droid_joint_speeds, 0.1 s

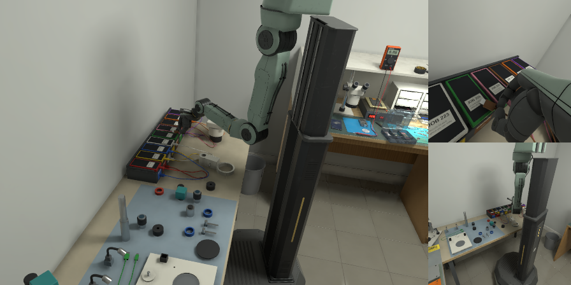R joints 52 0 95 -2 -54 32, 428 -401 851, 31 7 -95, 22 -98 0, 0, tips 23 47 129, 25 64 131, 8 54 77, -13 51 69. Torso joints 765. Base. Camera 406 1177 1745, -9 -85 -52, -100 7 6

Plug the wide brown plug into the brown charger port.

[-0.13, -0.33, 0.37, -0.70, -0.20, 1.02, 1.00, 0.000, 0.010, -0.005, 0.000, 0.000, 0.000, 0.000, 0.000, 0.000, 0.000, 0.000, 0.000, 0.000, 0.000, 0.000, 0.00]
